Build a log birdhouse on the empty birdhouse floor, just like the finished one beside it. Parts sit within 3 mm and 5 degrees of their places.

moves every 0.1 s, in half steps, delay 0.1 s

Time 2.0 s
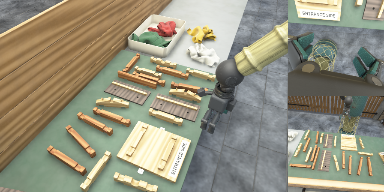C544 R566662385499600500563500578112e649519370

hold
B503500500
B512500501
B524500502
B535500502
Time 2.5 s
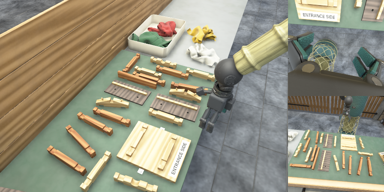C544 R563661387499600500562500578112e648519372

B545500503
B553500504
B559500504
B564500504
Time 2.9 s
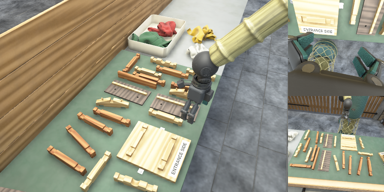C544 R546662399499600500562500579112e632519383

B565500505
B564500505
B560500505
B554500504
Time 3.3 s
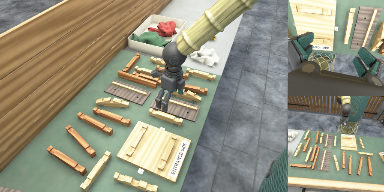C544 R523662414499600500561500579112e610519399

B546500504
B536500503
B525500502
B514500501
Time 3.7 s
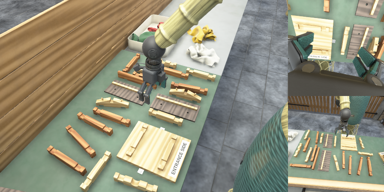C544 R507662424500600500560500580112e592519411

hold
hold
hold
hold
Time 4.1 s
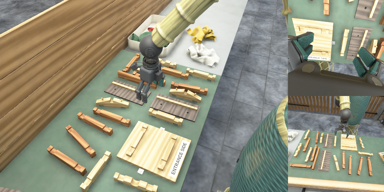C544 R505662425499600500560500580112e589519413

R496500500500500500484 B500500500
R478492498
R456490498500500500467
R430506498500498500500
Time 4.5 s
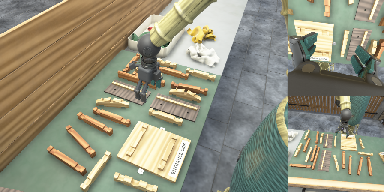C544 R502661425499600500560500580089e588519413

R412528496500496500483
R402542497
R402548497500498500478
R404550495500496500500
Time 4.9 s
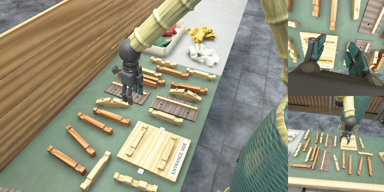C544 R483667424500600500558500581059e574527413

R404552495
R404554497500496502500
R404554497e425572507
R408554498502496502500e429574506
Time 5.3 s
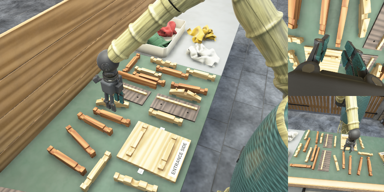C544 R463678424501600499556500583046e556541414

R408556498502496502500e430578500
R412556496500496502500
R420552497
R440544499
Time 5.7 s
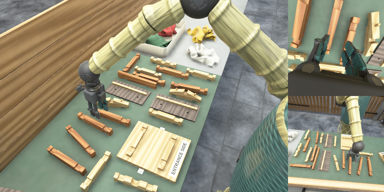C544 R443690423501600499554500584046e540558415

R460536498502498502500
R480520498
R492506499
hold
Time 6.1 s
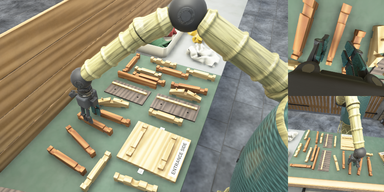C544 R436696422500600500553500585046e533569414

hold
R502522498
R504544496500502502500
R502556496
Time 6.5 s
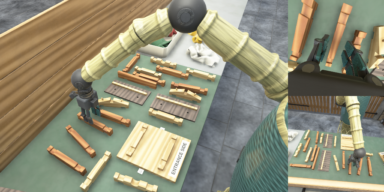C544 R436699422500600500553500585046e532569414

R500552498
R502540500
R500522500
R500510500
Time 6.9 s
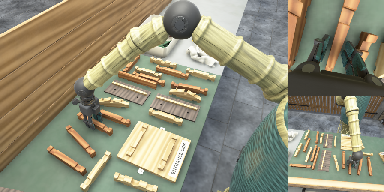C544 R436709422499600500554501584046e529575414

hold
hold
R500498498502500500460
R500500498502500500460
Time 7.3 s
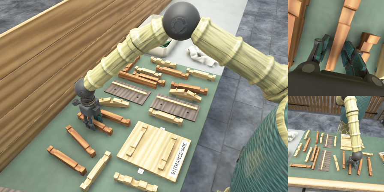C544 R436710422499600500554500584046e529576414

R500500500500500500460
R502500500500500500473
R502496500
R502476496
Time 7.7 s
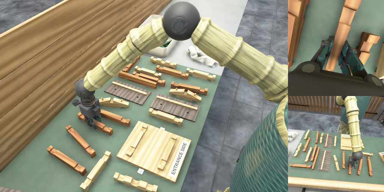C544 R436710422499600501554500584023e529576413

R509454493
R532444479500498500500
R554444461e539428489
R571456446498496500500e542426484
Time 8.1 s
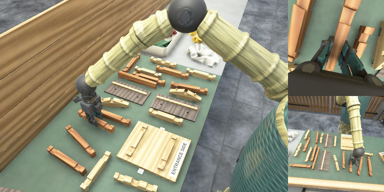C544 R441701419499600501553500585023e532568412

R578468441498496498500e540432476
R582480439498496498500
R584486437498496498500
R584492437500496498500
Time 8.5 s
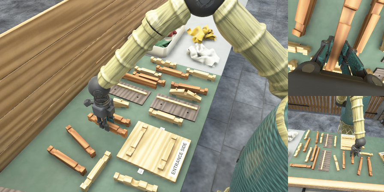C544 R457695406499600500550500586023e541553407

R584494439500496498500
R584496437498496498500
R584498437498496498500
R586500437500496498500
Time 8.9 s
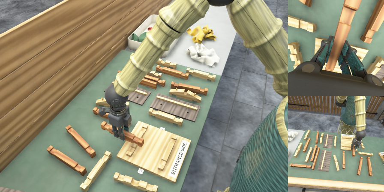C544 R475694393499600500548500588023e548542398

R584500437500496498500e527466466
R578500441498496498500e525474486
R571502448e523480494
R556508459498498498500e515488493
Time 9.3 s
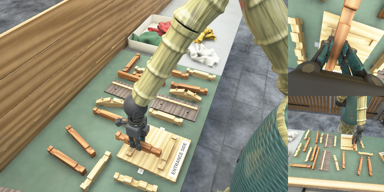C544 R493694380500600500545500589023e554535390

R539508469e506494499
R520506482500498500500e502500504
Re500500504
hold
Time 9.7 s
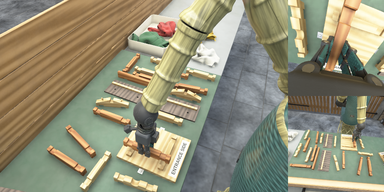C544 R500696374500600500544500590023e556533389

hold
R500518500e488512505
R502534498e475522506
R500536500502500502500e475524506
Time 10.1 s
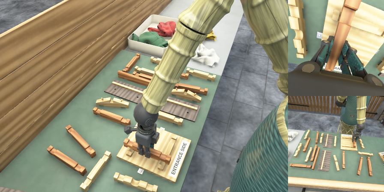C544 R500698374500600500544500590023e555534390

R498528500e481518506
R502522498e483516507
R500518500500500500500e486514505
R500512500e492510503
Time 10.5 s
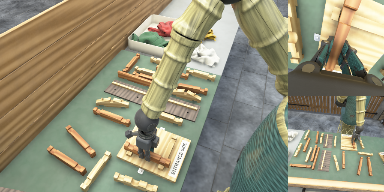C544 R500704374499600501544500590023e551538391

R500508500500500500516
hold
hold
hold
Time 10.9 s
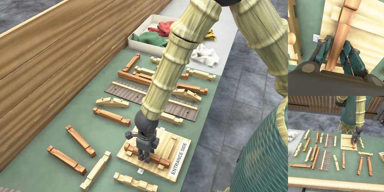C544 R500706374499600501544500590040e549540392

R500494500
R502468500
R503440506
R511434537
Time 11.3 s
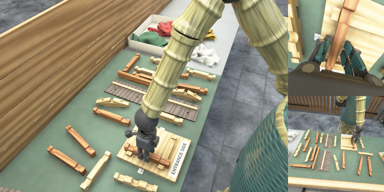C544 R500701374499600501544500590040e551538392

R520446570500500500506
R528470593e551482581
R529490601e543494584
R531498603e539502578
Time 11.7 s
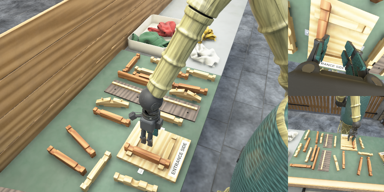C544 R505692390499600501544500590046e564531404

R531500601500500498500e538502570
R531500603e540504568
R531502603
R529504603
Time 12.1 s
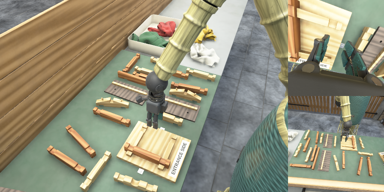C544 R511692413499600500544500590046e573531421

R529502603
R531502603
R531500601e552514569
R529500603500500500500e554518569
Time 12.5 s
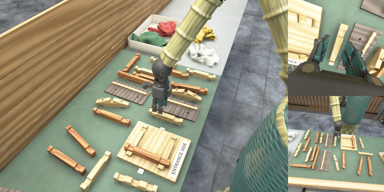C544 R518692435499600500544500590045e583533436

R529502603e553518561
R529502603e551520555
R529500601e551520553
R529500601e552522551
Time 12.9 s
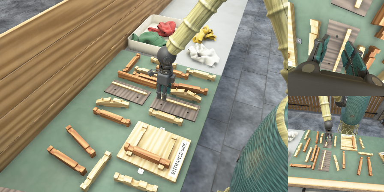C544 R524693458499600499544501590046e595538451

R529500603e550526551
R529502605e550528549
R529502605e548530545
R529502603e546530542
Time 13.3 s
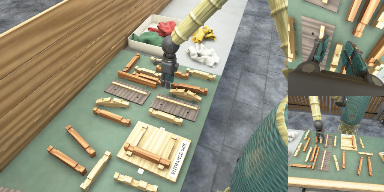C544 R531693481499600499544501590046e607544463

R529500601e543532540
R529500601e541532538
R529502601e539536536
R527504597e533536533
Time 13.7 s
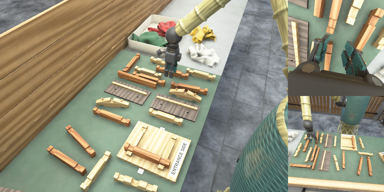C544 R538693503499600500544501590046e618551472

R524506589500500498500e525536530
R520512570
R514518549
R506512523
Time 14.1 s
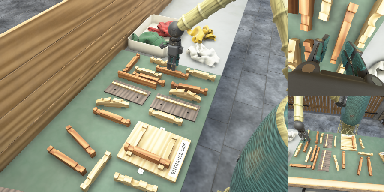C544 R543696521500600499544501590046e624559479

hold
R498496498
hold
hold
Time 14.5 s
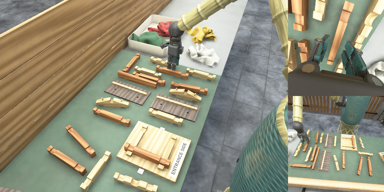C544 R543696523500600500544500590046e624561480

hold
R500520502502500502500
R498542504
R500554504
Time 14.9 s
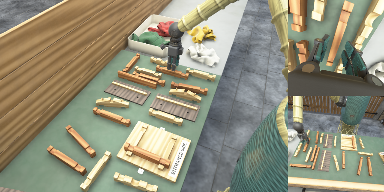C544 R543699523499600500544500590045e623561480

R500552502
R500536498
R500520498502500500500e495512508
Re500506504
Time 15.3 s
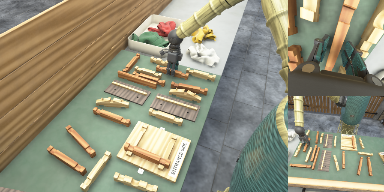C544 R543709523499600500544500590046e619566483

R500502498
hold
R498500498500500500460
R500500498500500500460
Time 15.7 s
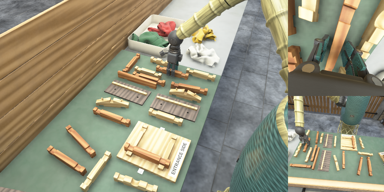C544 R543710523499600501544499590045e619567483

R500498500500500500460
R500498500500500500477
R498494498
R498474496
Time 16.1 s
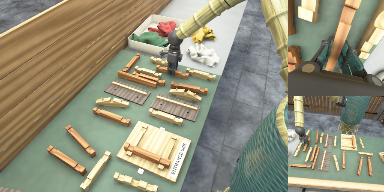C544 R543710524499600501544500590023e619567483

R497450488
R493434465
R485432438
R479444418e497446462
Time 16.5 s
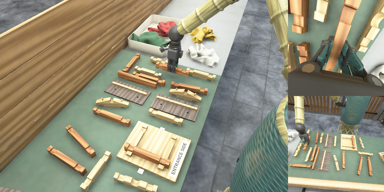C544 R542699519499600501544500590023e621561480

R476458405e489450461
R477470402e480454460
R475478397e474458457
R473484395e468462457
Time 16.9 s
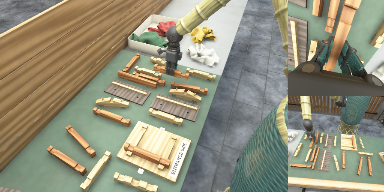C544 R537691499499600501544499590023e618549471

R473488395e464464457
R475490397e462466456
R475494395e458468454
R475496395e454472454
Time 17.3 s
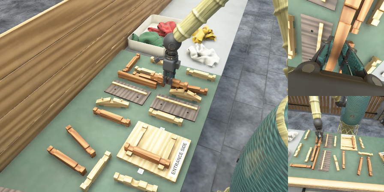C544 R531689476499600501544499590023e610541461

R475498397e452474451
R473498395e451476447
R473498395e451478445
R475500395e451480445
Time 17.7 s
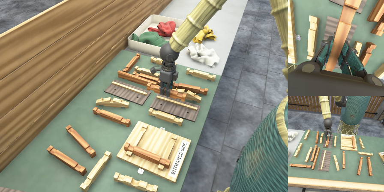C544 R526689453500600501544499590023e599535449

R475502395e449484443
R475504397e449486441
R475504397e449488439
R473506397e447492439
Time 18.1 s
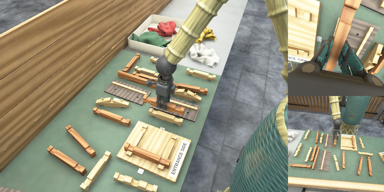C544 R521689431500600501544499590023e587531435

R475508399e447496437
R477514403e447500437
R478518412e451504441
R482524432e456510456
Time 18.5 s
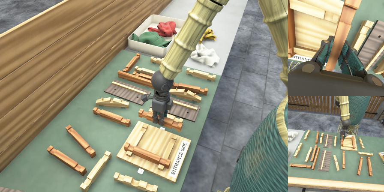C544 R516692409500600501544499590023e575529420

R488526457e463512471
R494516481e479508488
R499504494e494502497
Re502500502
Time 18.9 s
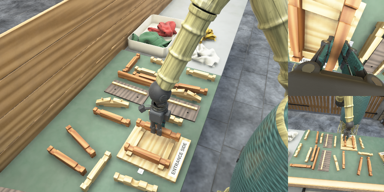C544 R513696401499600501544500590023e567531412

hold
R500502500
R500516500
R500528500
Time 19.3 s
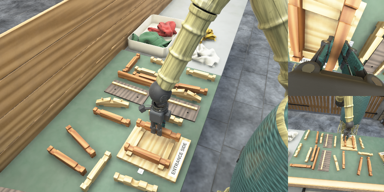C544 R513697401499600500544500590023e567531413

R500532500
R500528500
R500522500
R500516500
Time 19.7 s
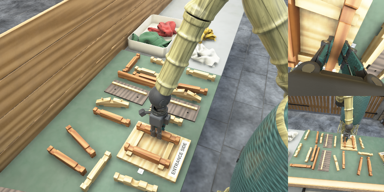C544 R513703401499600500544500590023e561535411

R500512500
R500508500502500500516
hold
R500500500500500500500
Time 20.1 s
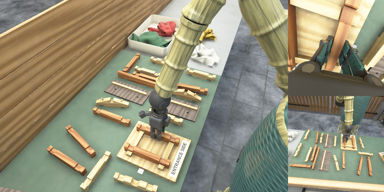C544 R513706401499600501544499590037e559537410

hold
R500494500
R500470498e529482513
R502444504e552468523
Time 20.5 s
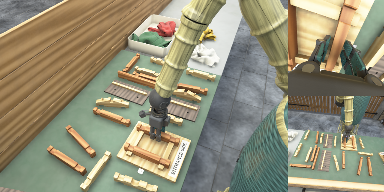C544 R513705401499600501544500590039e559537410

R513436531e569466540
R525448558500500500503
R531472581498500498500
R532492589
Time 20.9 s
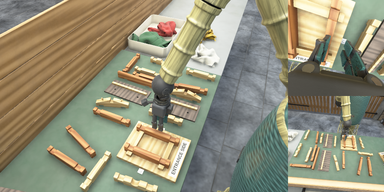C544 R517693410499600501544500590042e572530418

R532506587
R531510579
R523516558e518514542
R514520541e507514531
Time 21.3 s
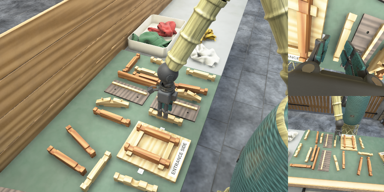C544 R524694428500600500544500590042e582531431

R508514521e499508512
Re496502500
hold
R498500498500500500500
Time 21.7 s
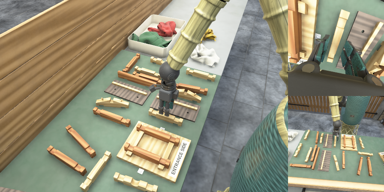C544 R525696432500600500544500590042e583533436

hold
R500504502
R500520500
R500540500
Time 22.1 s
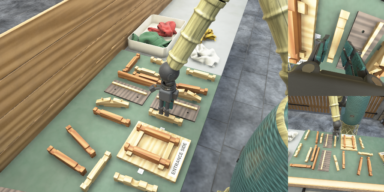C544 R525697432500600500544500590042e583534436

R500552500
R500552500498500500500
R500538498
R502522500500500500460
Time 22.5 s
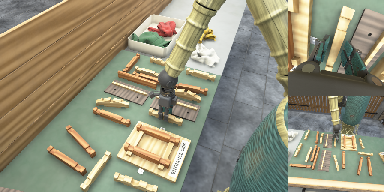C544 R525708432500600499544501590042e574539436

R500508500502500500460
R500502498500500500460
hold
R500496500
